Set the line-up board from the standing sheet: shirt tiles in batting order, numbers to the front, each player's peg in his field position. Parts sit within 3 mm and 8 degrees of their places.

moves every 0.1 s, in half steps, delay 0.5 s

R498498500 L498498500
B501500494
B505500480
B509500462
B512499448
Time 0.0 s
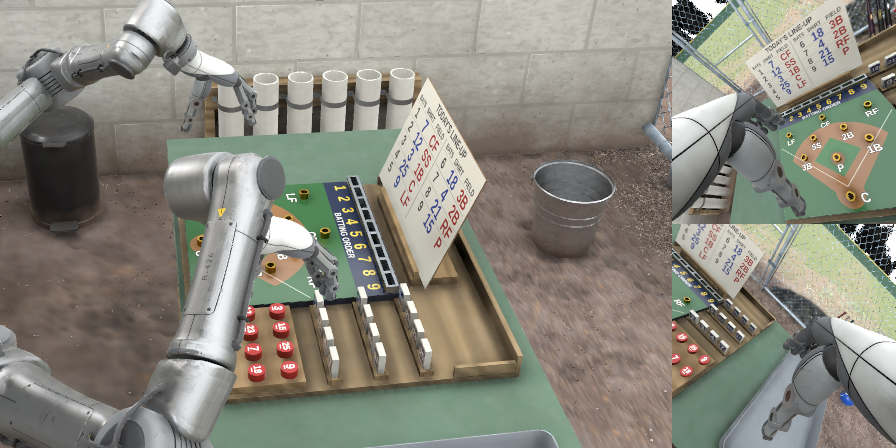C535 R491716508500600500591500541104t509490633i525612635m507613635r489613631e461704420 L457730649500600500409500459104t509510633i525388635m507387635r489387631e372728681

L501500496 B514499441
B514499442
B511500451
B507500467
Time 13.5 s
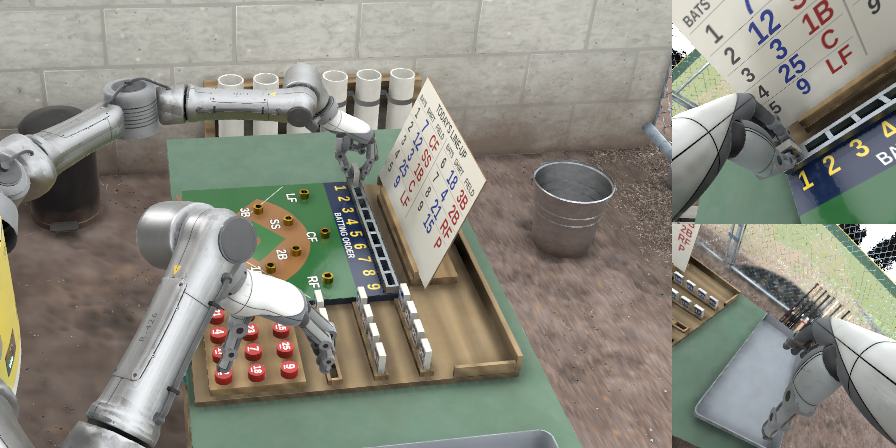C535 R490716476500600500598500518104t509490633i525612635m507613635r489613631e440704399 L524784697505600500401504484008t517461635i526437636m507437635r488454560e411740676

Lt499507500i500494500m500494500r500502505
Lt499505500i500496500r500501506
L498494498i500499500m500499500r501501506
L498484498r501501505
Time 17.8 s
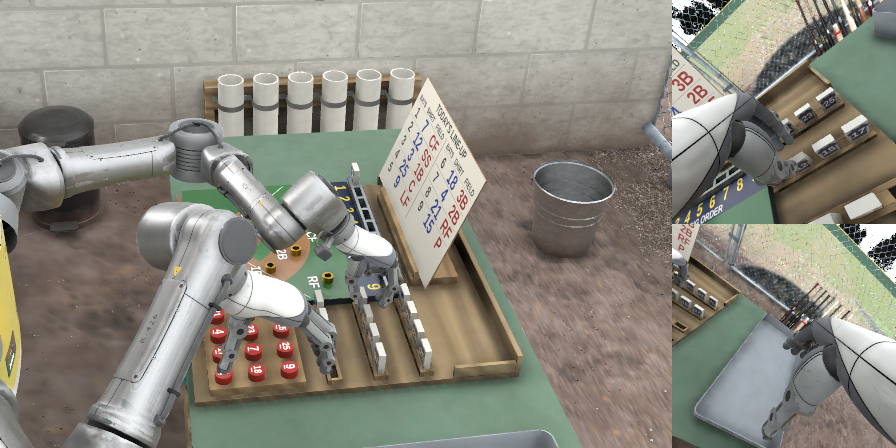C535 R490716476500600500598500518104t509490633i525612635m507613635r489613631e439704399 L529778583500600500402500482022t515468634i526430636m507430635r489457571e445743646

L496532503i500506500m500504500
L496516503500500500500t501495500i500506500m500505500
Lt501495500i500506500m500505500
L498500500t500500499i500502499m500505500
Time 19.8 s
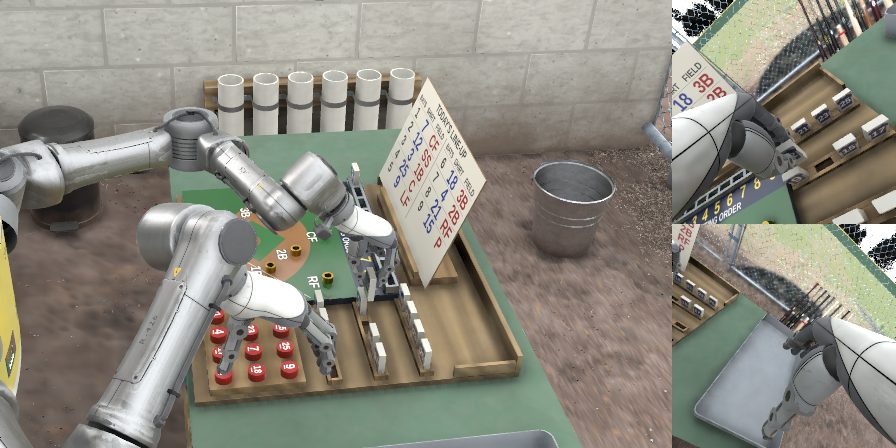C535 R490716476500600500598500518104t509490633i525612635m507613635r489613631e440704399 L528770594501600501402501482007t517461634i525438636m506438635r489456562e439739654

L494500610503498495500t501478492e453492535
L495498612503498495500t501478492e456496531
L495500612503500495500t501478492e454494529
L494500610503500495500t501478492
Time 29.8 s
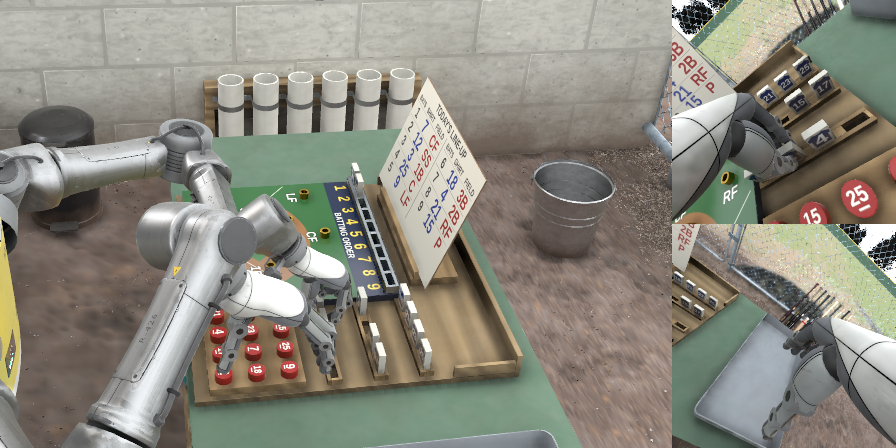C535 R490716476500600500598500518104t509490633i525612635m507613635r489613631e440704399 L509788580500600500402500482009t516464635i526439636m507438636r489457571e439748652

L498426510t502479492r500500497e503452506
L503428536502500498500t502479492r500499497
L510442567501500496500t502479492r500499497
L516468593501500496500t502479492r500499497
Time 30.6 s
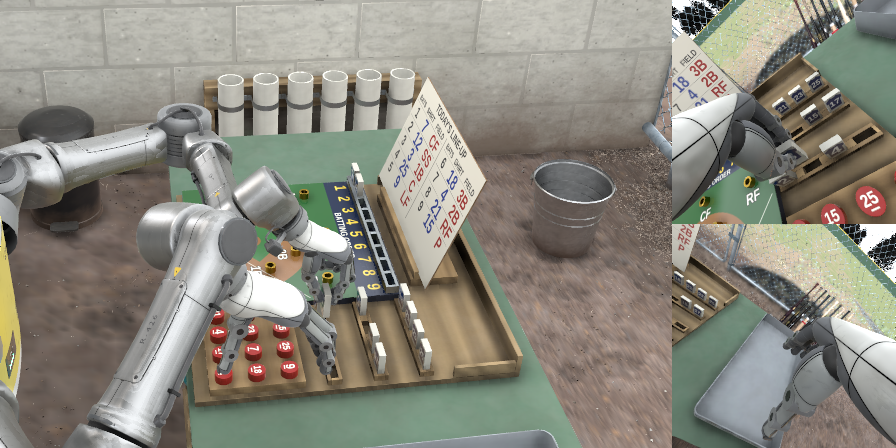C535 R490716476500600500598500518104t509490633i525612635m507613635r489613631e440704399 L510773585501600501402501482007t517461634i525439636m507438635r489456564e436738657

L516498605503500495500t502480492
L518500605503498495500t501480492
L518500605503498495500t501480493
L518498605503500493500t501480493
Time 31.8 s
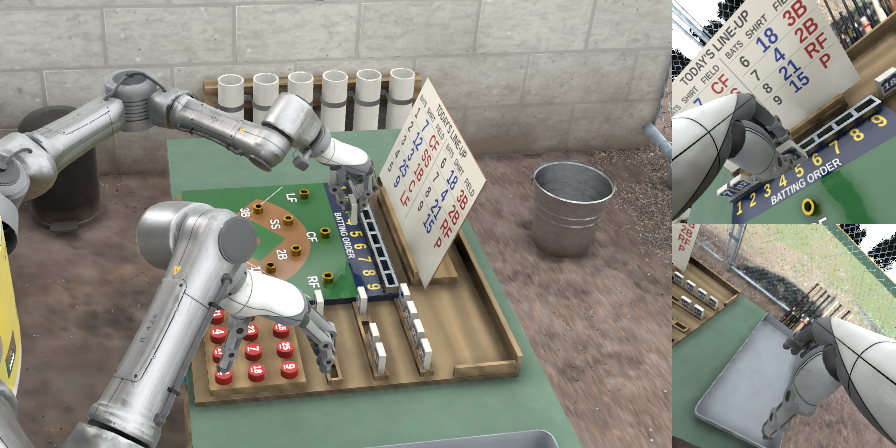C535 R490716476500600500598500518104t509490633i525612635m507613635r489613631e440704399 L523770651509599507402510483007t517462634i525439636m507439635r489453560e410733676

L503520532t501479492
L500520514t501479492
L498514502502500498500t501479492
L498506498t501479492
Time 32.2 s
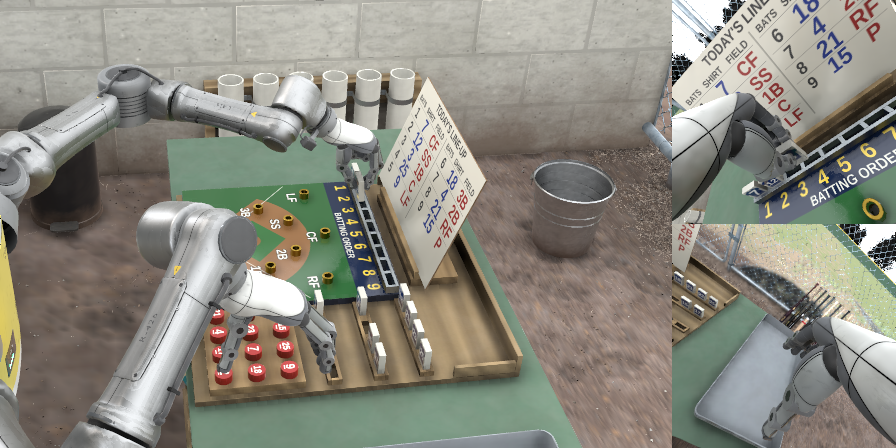C535 R490716476500600500598500518104t509490633i525612635m507613635r489613631e440704399 L526771670512599509402514483007t517462634i525439636m507439635r489453560e407734678

Lt501479492
Lt501479492
Lt501479492
Lt501479492
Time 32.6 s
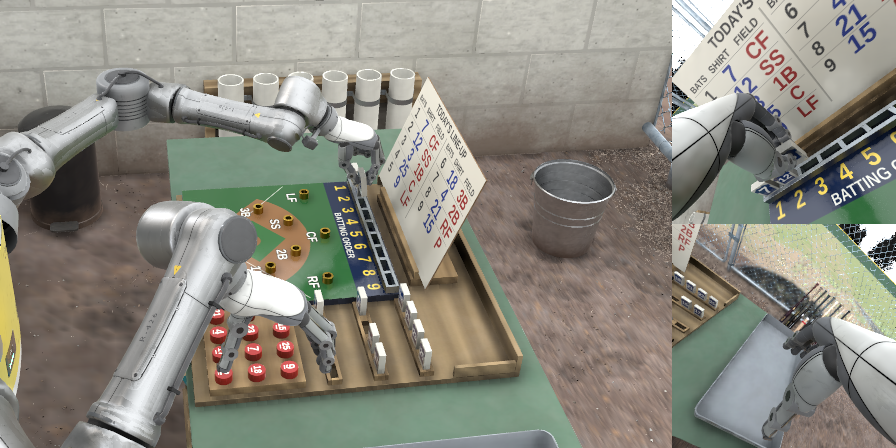C535 R490716476500600500598500518104t509490633i525612635m507613635r489613631e440704399 L527775676515598511403516483007t517462634i525439636m507439635r489453560e407736678

Lt501479492
Lt501480492
L499496496t501480492
Lt500480492
Lt500480492
Lt500480493
Lt500480493
L496506499499500496500t500480493
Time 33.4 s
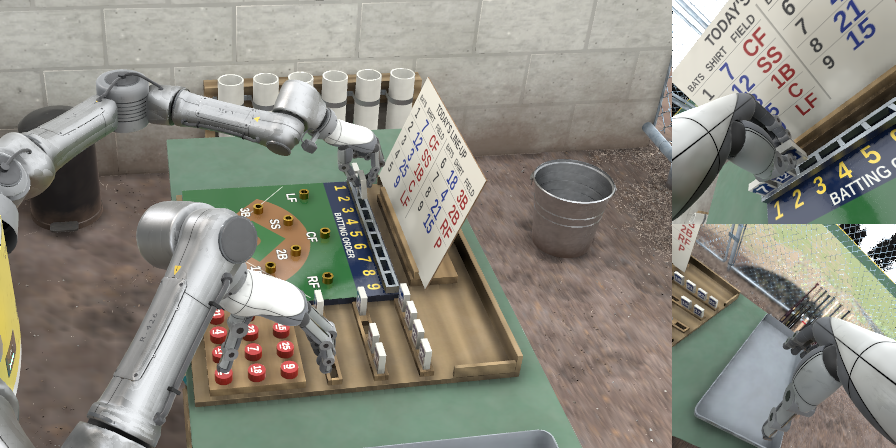C535 R490716476500600500598500518104t509490633i525612635m507613635r489613631e440704399 L527776676515598511403517483007t517461634i525439636m507439635r489453560e407737678

L496522499499504492500t500479492m499508496
L494526499499504492500t500479492
L494518499t500479492
L495508497t500480492
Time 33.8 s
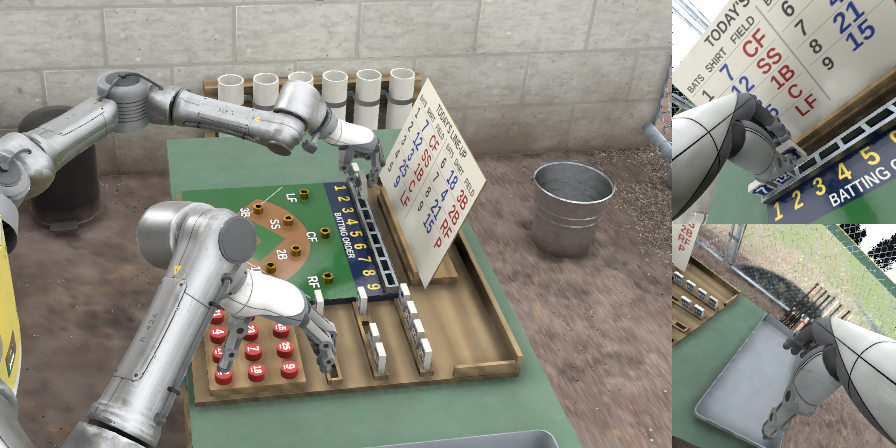C535 R490716476500600500598500518104t509490633i525612635m507613635r489613631e440704399 L528776676515598511403517483007t517462634i525439636m507439635r489453560e407737678

L497502492498500502500t500480492
L499502496493500509500t500480492
L505504503487500518500t500480493
L509510507485500520500t500480493m500508497
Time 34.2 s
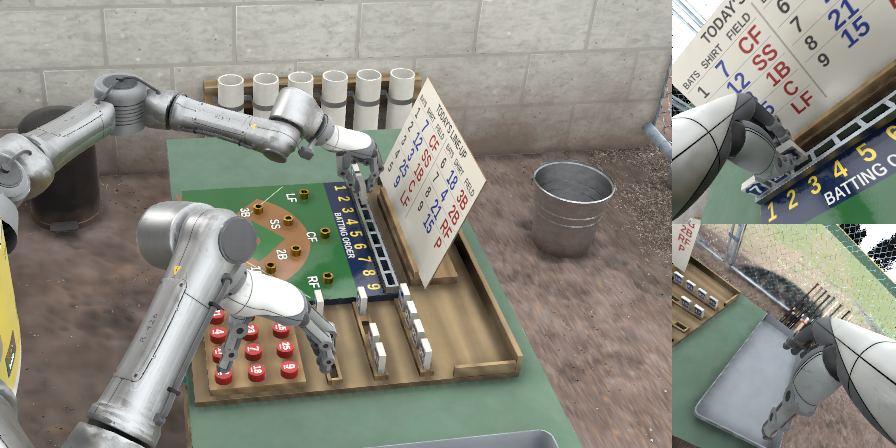C535 R490716476500600500598500518104t509490633i525612635m507613635r489613631e440704399 L527780676520597510403521485007t517462634i525439636m506439635r489453560e404740679

L509516507489500518500t500480493e539492480
L505516503492500511500t500480493e530494485
Lt500479492e513500492
Lt499480492
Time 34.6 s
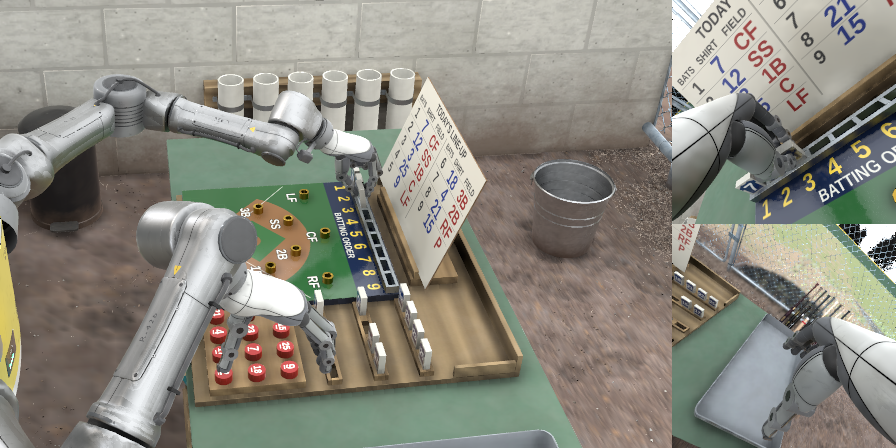C535 R490716476500600500598500518104t509490633i525612635m507613635r489613631e440704399 L527781675516599507403516484007t517462634i525439636m506439634r489453560e407739678

Lt499480492
L498500500t499480493
Lt499490497i499506498m500504498
Lt500500501i500501500m500501500
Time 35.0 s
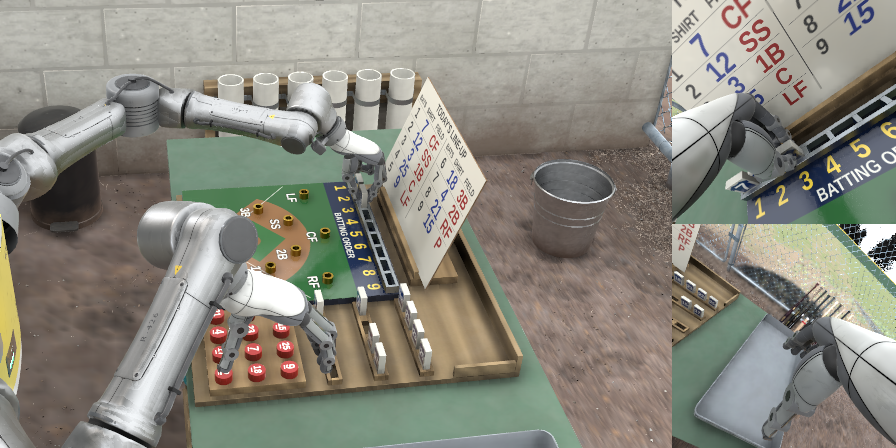C535 R491716476500600500598500518104t509490633i525612635m507613635r489613631e440704399 L529784676504600499401504484007t517462634i525439636m506439635r489453560e412737675

Lt500501500i500499500m500499500
hold
Lt500500499i500499500m500499500
Li500499500m500499500
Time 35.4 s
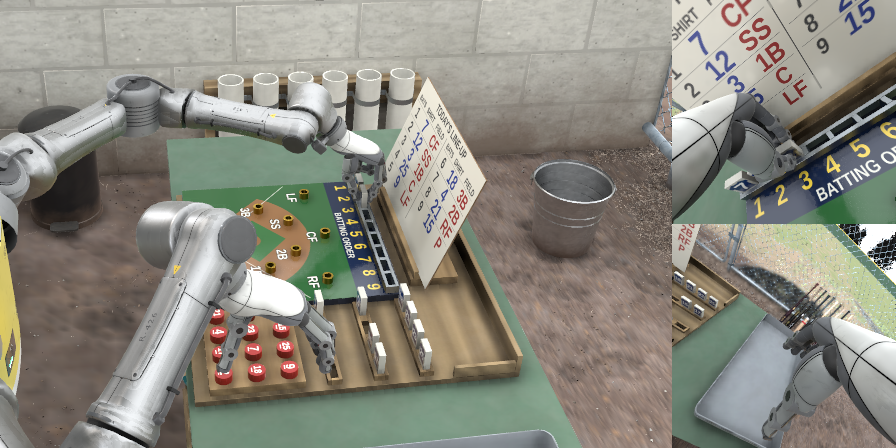C535 R490716476500600500598500518104t509490633i525612635m507613635r489613631e439704398 L528785676505600499401504484007t517462634i525439636m506439635r489453560e412737675

Lt499504500i499494500m500494500
Lt499506500i500492499m500494500r500502505
Lt499504500i500495499m500495500r500503507
L498496498t500501500r500503507
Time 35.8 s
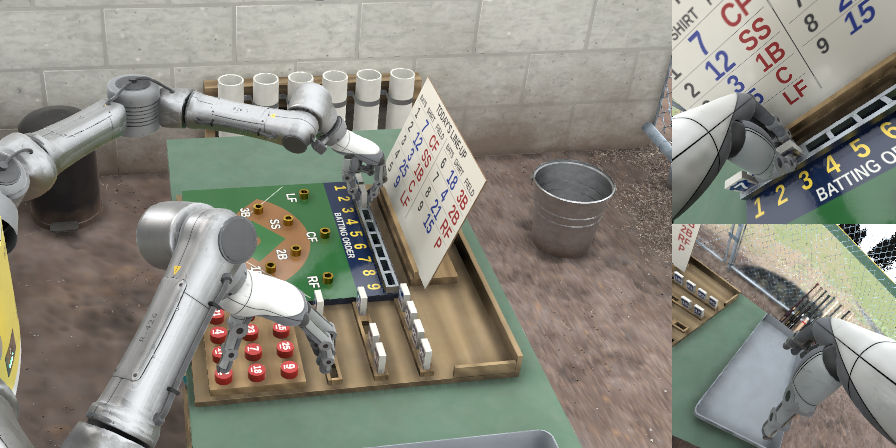C535 R490716476500600500598500518104t509490633i525612635m507613635r489613631e440704399 L528785676504600499401504484010t516464634i525437636m507437635r489453560e412738675

L498486498r500501505
L498472498r500500504
L499450496
L502438486
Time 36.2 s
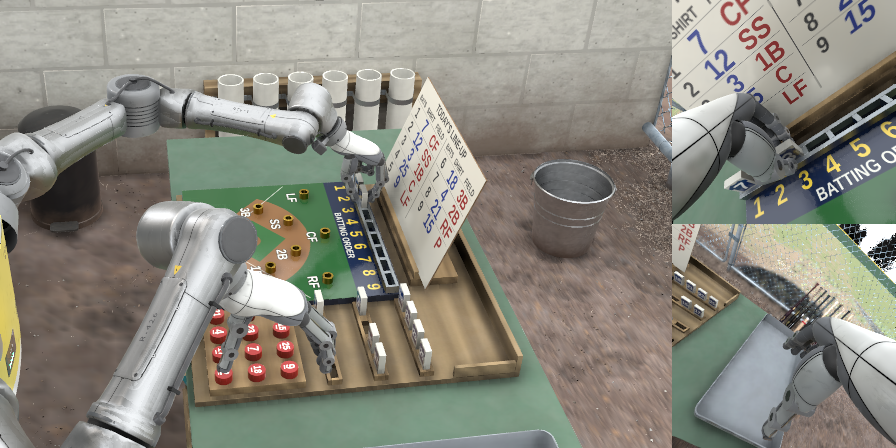C535 R490716476500600500598500518104t509490633i525612635m507613635r489613631e440704399 L528785676504600499401504484021t515468634i525431635m507432635r489455563e412738675

L507452450500500502500
L515474415
L521490396
L522498391e541506474
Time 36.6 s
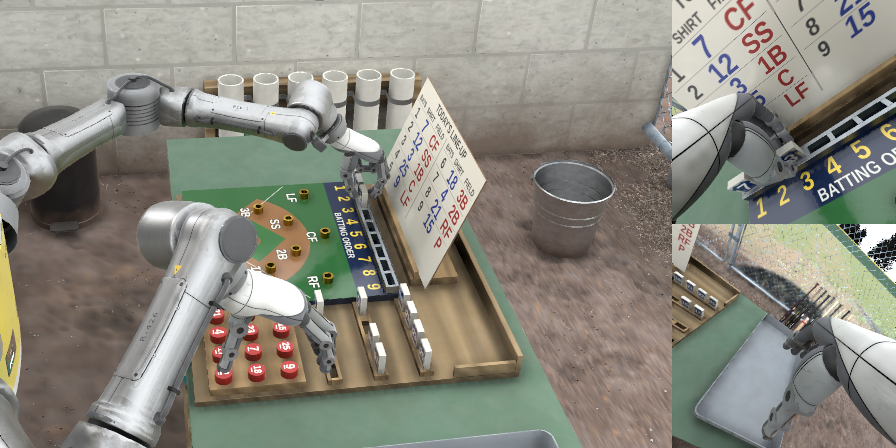C535 R490716476500600500598500518104t509490633i525612635m507613635r489613631e440704399 L528781676504600499401504484022t515469634i525430635m507430635r489456570e412735675

L520502392e544504471
L520500392500500502500
L520502392
L522502391
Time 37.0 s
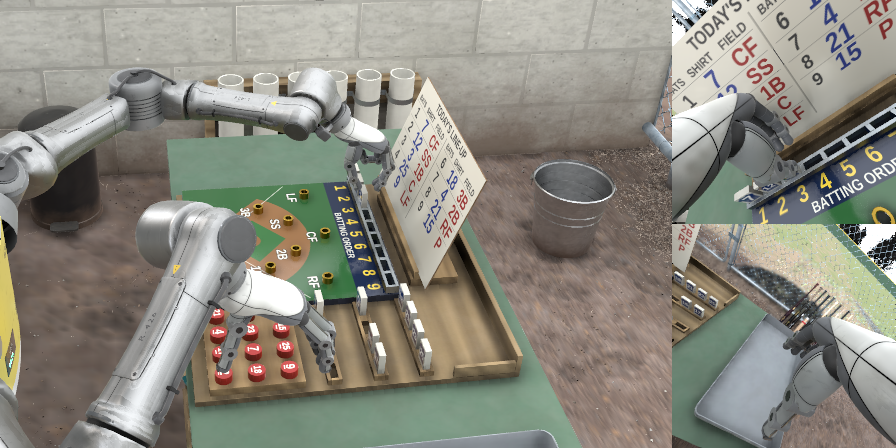C535 R490716476500600500598500518104t509490633i525612635m507613635r489613631e440704399 L531773664504600499401504484022t515469634i525430635m507430635r489456571e417734672

L520504394
L520502394500498500500e557508447
L520502392e556502443
L520500392500500500500
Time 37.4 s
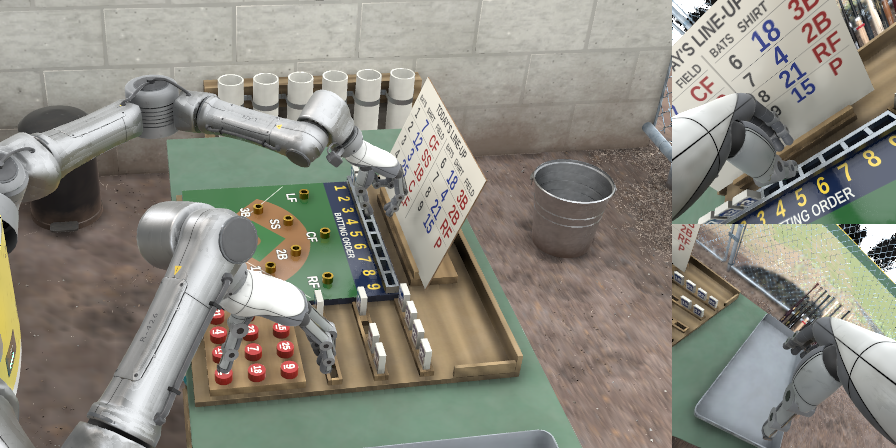C535 R490716476500600500598500518104t509490633i525612635m507613635r489613631e440704399 L536773641503600500401503483022t515469634i525430635m507430635r489456571e427735666

L518502394
L520502394500500502500
L520502394
L521500396e547500422
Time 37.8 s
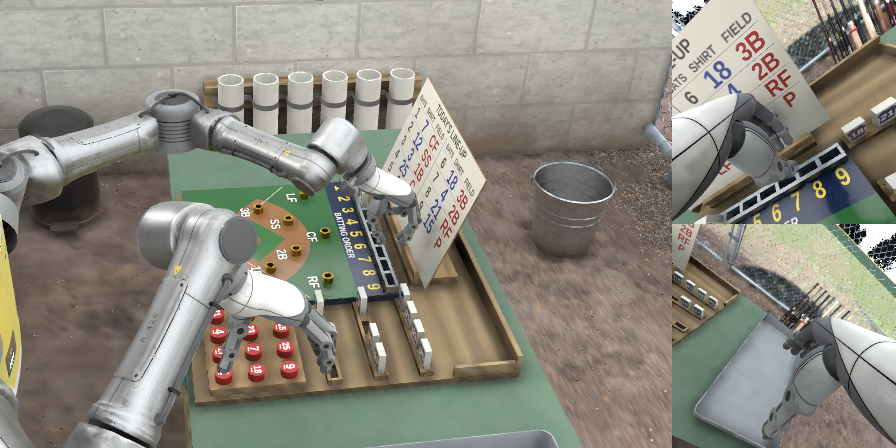C535 R490716476500600500598500518104t509490633i525612635m507613635r489613631e440704399 L541774618502600500402502482022t515469634i525430635m507430635r489456571e438736655

L519502400e543494423
L518500404e539496421
L513500415500500500500
L511502427
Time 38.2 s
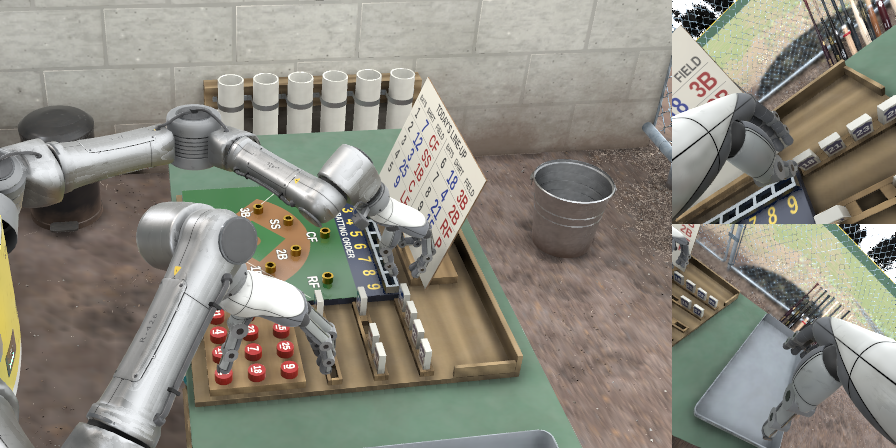C535 R490716476500600500598500518104t509490633i525612635m507613635r489613631e439704399 L546775595501600500402501482022t515469634i525430635m507430635r489456571e449737641

L510504444
L508506458500500500500
L502508475
L500508488
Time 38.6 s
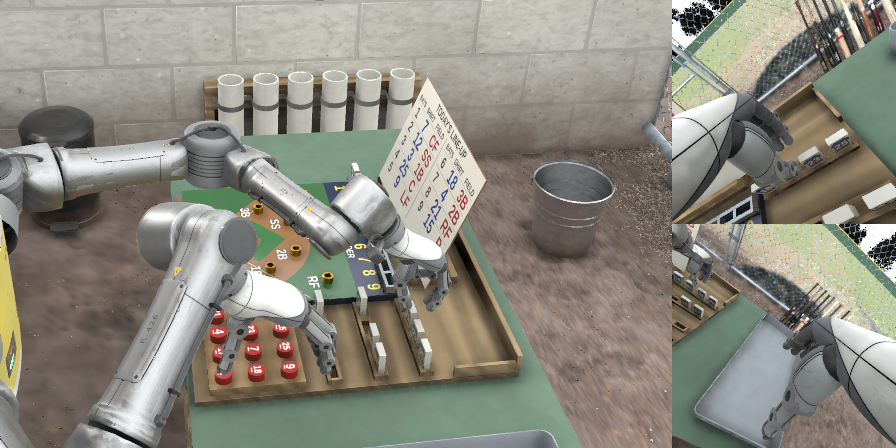C535 R490716476500600500598500518104t509490633i525612635m507613635r489613631e440704399 L551776574501600500402501482022t515469634i525430635m507430635r489456571e457736625

hold
hold
hold
hold
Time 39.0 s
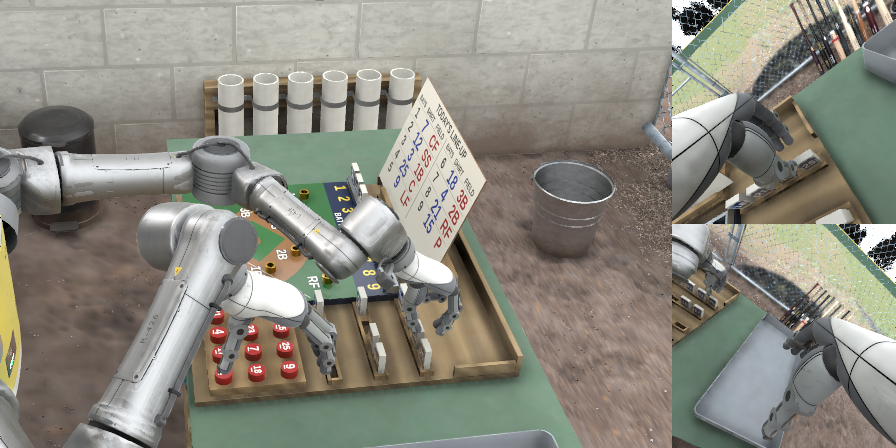C535 R490716476500600500598500518104t509490633i525612635m507613635r489613631e440704399 L553777562500600500402500482022t515469634i525430635m507430635r489456571e460737616

hold
L494498503
L495498505
hold
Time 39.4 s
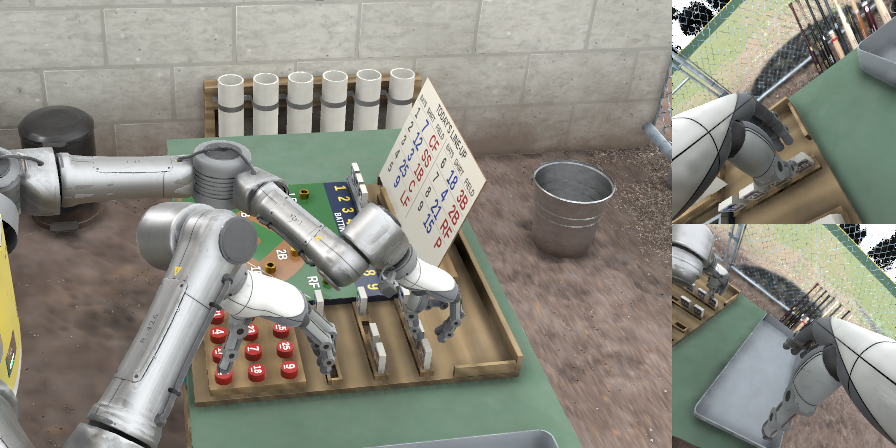C535 R490716476500600500598500518104t509490633i525612635m507613635r489613631e440704399 L553778561500600500402500482022t515469634i525430635m507430635r489456571e460738616

hold
hold
L498526500
L498552500t500499500m500501500
L496552501t501496500i501504500m500505500
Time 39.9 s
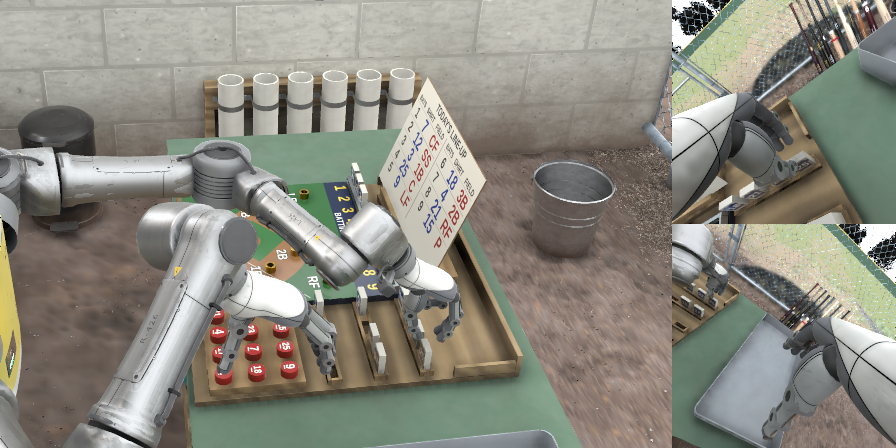C535 R490716476500600500598500518104t509490633i525612635m507613635r489613631e440704399 L553778562500600500402500482022t515469634i525430635m507430635r489456571e460738616

L498532500
L496514503t501496500i500504500m500505500
L496504503t501496500i500504500m500505500
L496500503498498500500i500504500m500505500
Lt500501500i500504500m500501500
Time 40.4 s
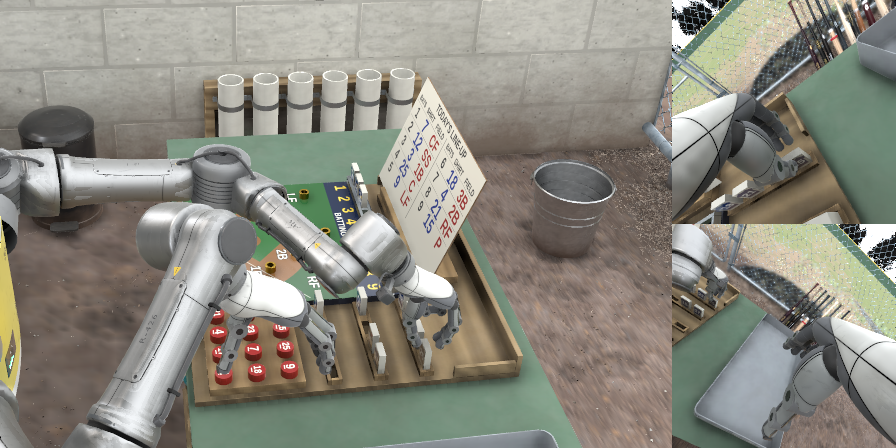C535 R490716476500600500598500518104t509490633i525612635m507613635r489613631e440704399 L553785561500600501402500482021t516468634i525431635m507431635r489456571e459743616

L498498502500500500500i500505500m500499500
Lt501495499i499501500m500503499
L498496502t502485496i499503498m500507497r500500498
L496480503t502478493i498507497m499510496r500500497
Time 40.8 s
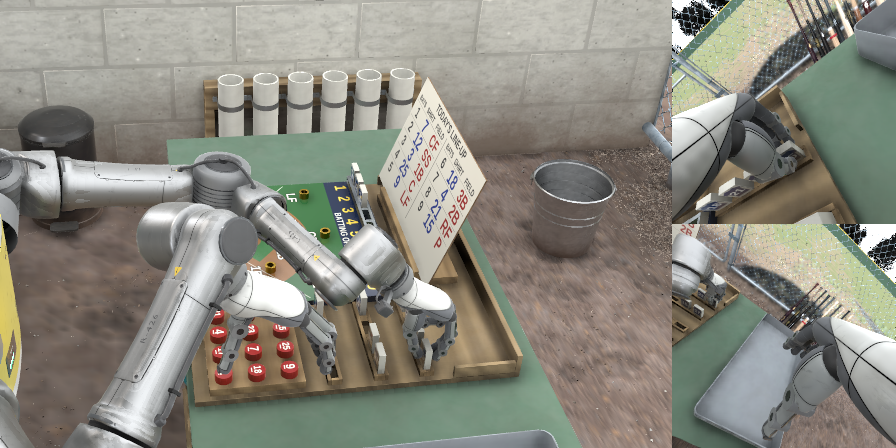C535 R490716476500600500598500518104t509490633i525612635m507613635r489613631e440704399 L553788561500600500402500482010t516463634i526436635m507437636r489456571e459744616

L496460503t502479492i498510496m499511495r500500497e504476497
L497436505t502480492r500500497e506462497
L496422511t502480493r500500497e501456504
L486428543502500498500t502480493r500500497e493466531
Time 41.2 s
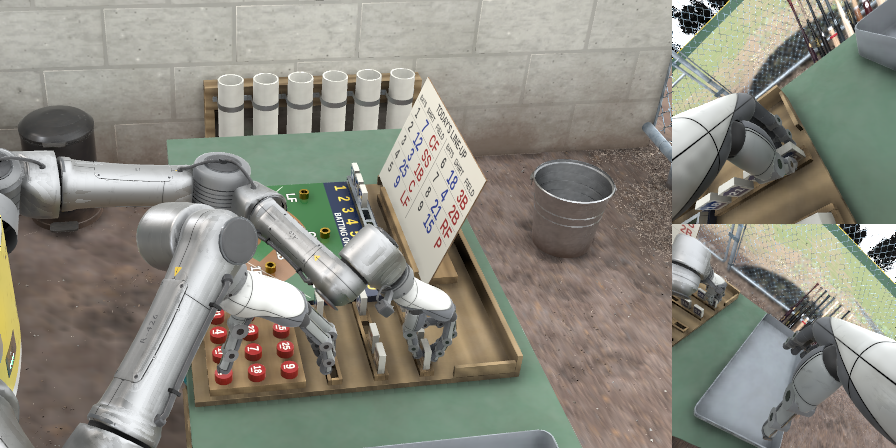C535 R491716476500600500598500518104t509490633i525612635m507613635r489613631e440704399 L553788561500600500402500482009t516464634i526438636m507438636r489456571e459744616

L479446578t502480493r500499497e479476562
L475472603502500498500t501480493r500499497e470490579
L473490613501500496500t501480493r500499497e463500587
L471500614503500495500t501480493
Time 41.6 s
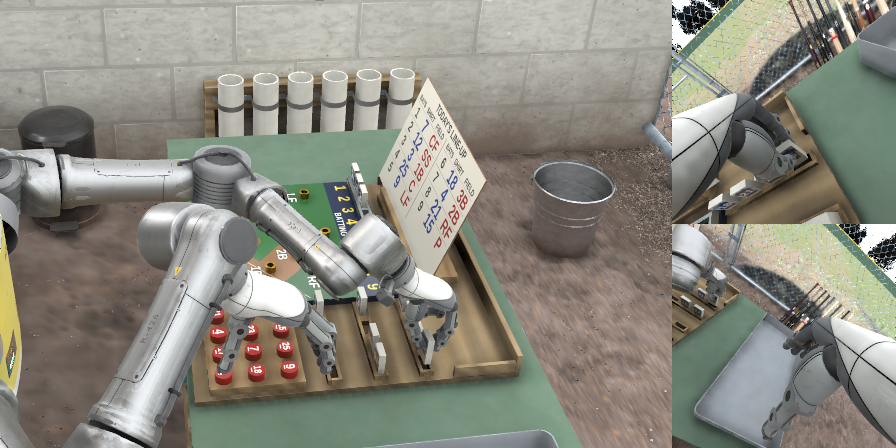C535 R490716476500600500598500518104t509490633i525612635m507613635r489613631e440704399 L553779562500600500402500482007t517461634i525438635m506439636r489456567e460737617

L472500611504500497500t501480493r500499498
L472500611504500497500t501480493
L472500611503500495500t501480493r499499499
L473500613503500495500t501480493e447498567
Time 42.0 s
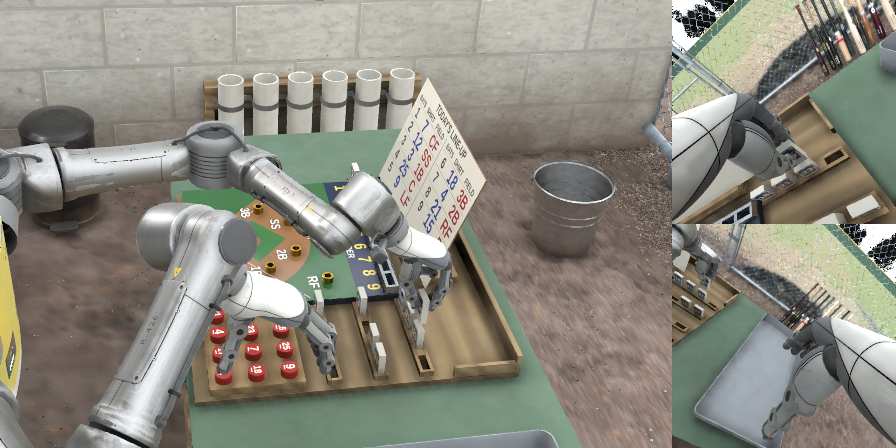C535 R490716476500600500598500518104t509490633i525612635m507613635r489613631e440704399 L549770579502600501402503482007t517461634i525438635m506439636r489455563e453734634

L472500611t501480493r500499500e445494561
L470498612502500498500t501480492e444498557
L472498611503500495500t501480492e445496553
L472500611503500495500t501480493
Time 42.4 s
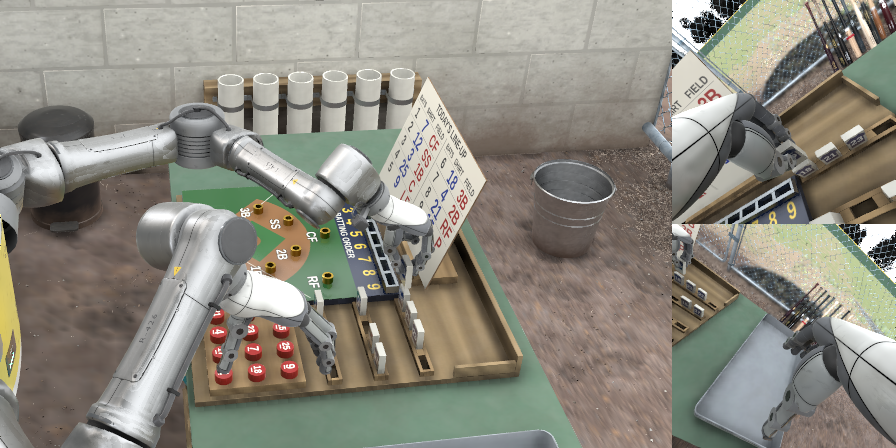C535 R490716476500600500598500518104t509490633i525612635m507613635r489613631e439704398 L544770602506600504402506482007t517461634i525438635m506439636r489454560e442736651

L472500609504500497500t501481493
L474498607503498495500t500481493
L475500603503498495500t500480493
L477502588503500495500t500480493
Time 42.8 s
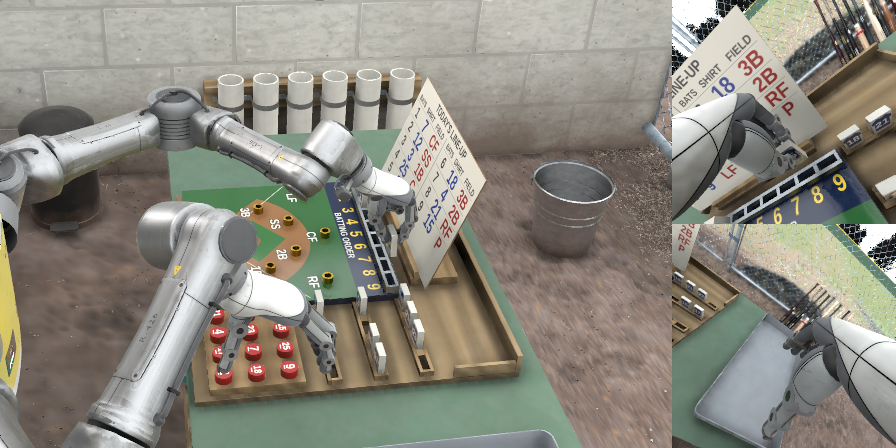C535 R490716476500600500598500518104t509490633i525612635m507613635r489613631e440704399 L538770626508599506402509482006t517461634i525438635m506439636r489453560e429734664

L479506574503500495500t500480493
L484514555503500495500t500480493e474502514
L489520536t500480492
L494520517502500498500t500480492
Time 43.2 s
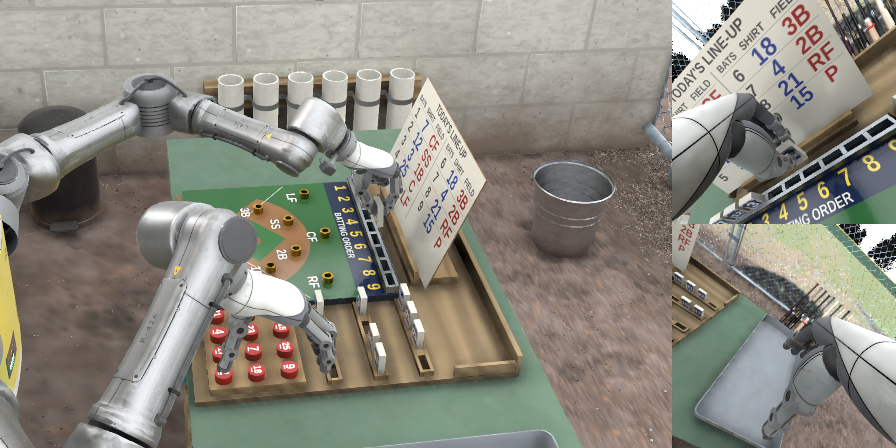C535 R490716476500600500598500518104t509490633i525612635m507613635r489613631e440705399 L533771649511599508402513482007t517461634i525438635m506439636r489453560e417734672

L497516505502500498500t500481493
L498506498t500481493
Lt500481493
L498498498t500481493
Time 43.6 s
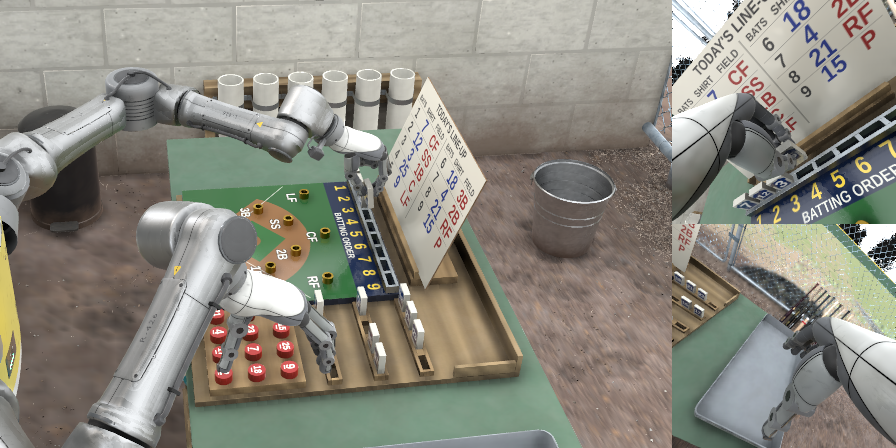C535 R490716476500600500598500518104t509490633i525612635m507613635r489613631e440704399 L529773664514598510403516483007t517461634i525438635m506439636r489453560e410734676

Lt500481493
Lt499481493
Lt499481493
L498498498t499481493
